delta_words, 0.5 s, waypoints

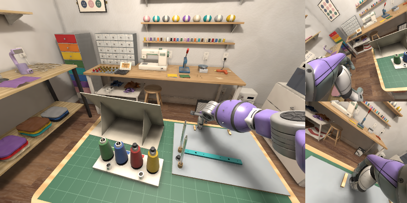R 293 532 553, 0 100 0, 34 0 94, 14, tips 15 32 124, 23 59 126, 6 62 125, -10 40 66. L -471 118 140, 0 100 0, 20 0 -98, 40, tips 15 -9 116, 15 -84 116, 7 -43 74, -10 -40 66. Base. Camera 559, 0 54 84, 100 0 0

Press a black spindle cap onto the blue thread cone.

R down 1 close 5t500503499i500496499m500495500r500500499 L right 0 close 1t500500499i500500500m500500500r500500499 B500500500
